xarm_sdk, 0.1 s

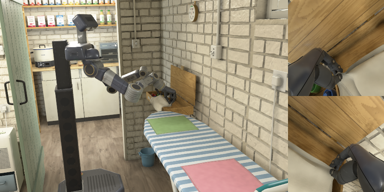R 620 -120 80, 14 0 -99, 99 -1 14, 0, tips 17 33 123, 24 46 124, 7 47 122, -10 43 56, -22 42 51. L 622 122 81, 14 1 -99, -99 2 -14, 0, tips 16 -31 123, 24 -44 123, 6 -43 123, -10 -43 56, -22 -41 51. Base. Camera -11 -1924 651, 22 94 -26, 97 -24 -3
right.set_servo_cartesian([619.8, -119.9, 80.0, 171.9, -0.3, 89.7])
right.set_gripper_position(0)
right.move_thumb(16.6, 33.4, 123.1)
right.move_index(24.0, 45.6, 124.1)
right.move_middle(7.3, 47.0, 122.1)
right.move_ring(-10.0, 43.3, 55.8)
right.move_little(-21.9, 42.1, 51.1)
left.set_servo_cartesian([621.6, 121.7, 80.6, -172.1, 0.5, -90.9])
left.set_gripper_position(0)
left.move_thumb(15.9, -31.1, 123.0)
left.move_index(24.4, -43.8, 123.4)
left.move_middle(6.2, -42.7, 123.0)
left.move_ring(-10.0, -43.0, 55.9)
left.move_little(-21.7, -41.4, 50.8)
base.move(0.0, 0.0, 0.0)

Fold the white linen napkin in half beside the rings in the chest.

right.set_servo_cartesian([631.1, -126.6, 78.2, 171.1, -0.3, 89.7])
right.move_thumb(18.1, 57.1, 113.7)
right.move_index(18.8, 34.4, 118.2)
right.move_middle(5.5, 40.1, 118.1)
right.move_ring(-10.0, 43.0, 55.7)
right.move_little(-21.2, 41.3, 51.8)
left.set_servo_cartesian([633.5, 116.1, 78.3, -171.1, 0.9, -94.5])
left.move_thumb(17.9, -54.6, 114.0)
left.move_index(18.5, -34.4, 118.6)
left.move_middle(4.1, -35.0, 117.3)
left.move_ring(-10.1, -43.2, 55.8)
left.move_little(-21.3, -41.4, 50.7)
base.move(0.0, -0.2, 0.0)
